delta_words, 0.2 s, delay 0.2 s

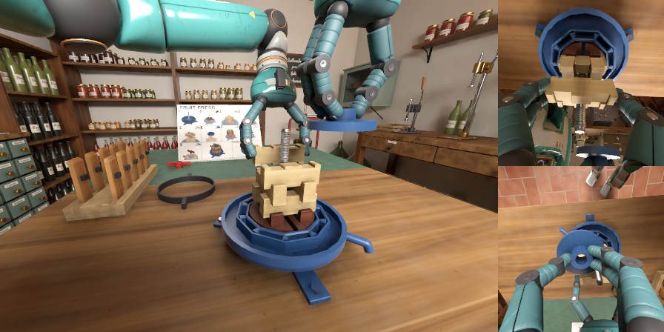R 116 -5 238, 1 100 0, -98 1 -21, 23, tips 0 -22 145, 12 17 146, -12 20 147. L 54 72 339, 6 93 -37, 98 2 21, 90, tips 0 55 146, 12 -52 147, -12 -52 147. Base. Head 24 17. Camera 243, 0 30 96, 100 0 0

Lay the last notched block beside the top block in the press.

R up 2 tipaway 0 close 15t500519492i500485494m500482493 L down 17 near 1 tipaway 0 close 15t500475498i500518499m500519499 B500500500 E499500
